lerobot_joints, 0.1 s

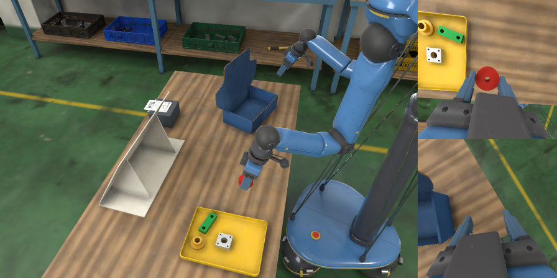R joints 5 -2 117 0 -90 0, 502 -251 122, 42 -4 -91, -8 -100 0, 69. L joints 53 0 120 9 -109 -38, 333 490 131, 23 5 -97, 19 -98 -1, 51. Torso joints 721. Base. Camera 28 1171 1027, 40 -61 -69, -85 -52 -4
{"right_j1.pos": 4.7, "right_j2.pos": -1.8, "right_j3.pos": 117.1, "right_j4.pos": -0.1, "right_j5.pos": -90.2, "right_j6.pos": 0.0, "right_grip.pos": 74, "left_j1.pos": 52.7, "left_j2.pos": 0.1, "left_j3.pos": 119.6, "left_j4.pos": 9.4, "left_j5.pos": -109.1, "left_j6.pos": -38.1, "left_grip.pos": 54, "t1.pos": 721.4, "forward.pos": 0.0, "left.pos": 0.0, "turn_left.pos": 0.0}

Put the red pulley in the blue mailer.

{"right_j1.pos": 4.7, "right_j2.pos": -1.8, "right_j3.pos": 117.1, "right_j4.pos": 0.0, "right_j5.pos": -90.2, "right_j6.pos": -0.1, "right_grip.pos": 74, "left_j1.pos": 44.1, "left_j2.pos": -2.0, "left_j3.pos": 121.7, "left_j4.pos": 8.3, "left_j5.pos": -107.6, "left_j6.pos": -31.8, "left_grip.pos": 44, "t1.pos": 721.5, "forward.pos": 0.1, "left.pos": 0.0, "turn_left.pos": 0.0}
